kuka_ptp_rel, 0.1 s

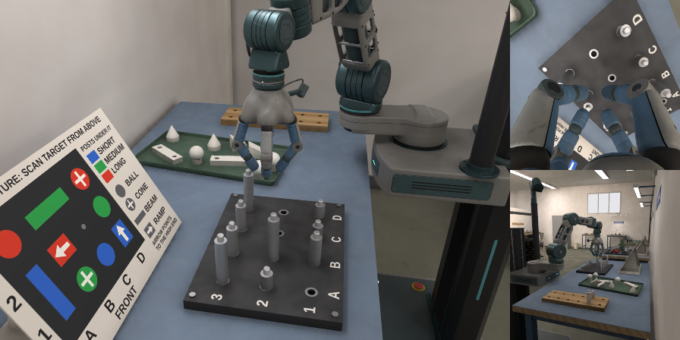R joints -4 -57 23 83 -3 73 -33, 419 393 163, 0 3 -100, -13 99 3, 33, tips 0 -26 158, 26 0 157, 0 26 157, -26 0 157. Torso joints 577. Base. Camera 296 1174 571, 16 -87 -47, -98 -19 0

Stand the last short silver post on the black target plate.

PTP_REL {A1 3.17, A2 -0.65, A3 -2.44, A4 3.79, A5 -0.49, A6 -1.38, A7 0.54}
GRIP(33.0)
